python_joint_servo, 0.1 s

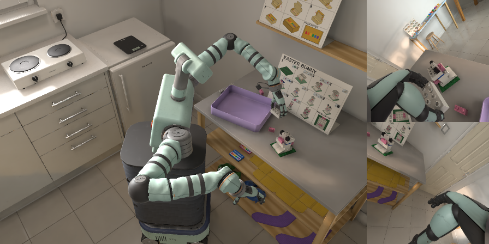R joints 106 135 -92 132 115 -59 26, 379 -420 212, 0 0 -100, 99 17 0, 81, tips 13 -10 103, 18 89 104, 3 90 105. L joints 110 72 -101 100 126 -43 -4, 563 171 153, -1 0 -100, -58 82 1, 59, tips 12 -6 104, 18 -78 106, 3 -78 105. Torso joints 176. Base. Camera 245 -1100 1298, -10 71 -70, 99 9 -5
right.servo_j([1.843, 2.348, -1.609, 2.303, 2.003, -1.028, 0.462])
right.gripper.move(0.081)
right.move_thumb(0.013, -0.010, 0.103)
right.move_index(0.018, 0.089, 0.104)
right.move_middle(0.003, 0.090, 0.105)
left.servo_j([1.919, 1.264, -1.766, 1.751, 2.203, -0.742, -0.067])
left.gripper.move(0.059)
left.move_thumb(0.012, -0.006, 0.104)
left.move_index(0.018, -0.078, 0.106)
left.move_middle(0.003, -0.078, 0.105)
torso.move(0.176)
base.move(0.000, 0.000, 0.000)

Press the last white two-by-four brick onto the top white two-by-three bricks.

right.servo_j([1.844, 2.349, -1.608, 2.303, 2.005, -1.028, 0.460])
left.servo_j([1.905, 1.067, -1.722, 1.577, 2.276, -0.771, -0.136])
left.gripper.move(0.044)
left.move_thumb(0.012, -0.018, 0.104)
left.move_index(0.017, -0.070, 0.106)
left.move_middle(0.003, -0.073, 0.105)
